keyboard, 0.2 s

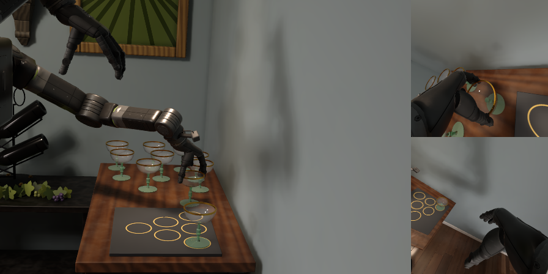R -233 140 1087, 0 100 0, 100 0 4, 96, tips 15 -12 123, 21 106 124, 4 106 125, -13 107 122, -28 104 102. L -12 544 1640, 0 100 0, -67 0 -74, 88, tips 15 5 125, 24 -97 126, 6 -98 126, -10 -40 66, -21 -39 59. Camera 641, 2 24 97, 100 -6 0

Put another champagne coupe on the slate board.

L> s1 x19 thumb 0 -8 0 index 0 3 0 middle 0 4 0 ring 0 1 -2 little 1 0 -2
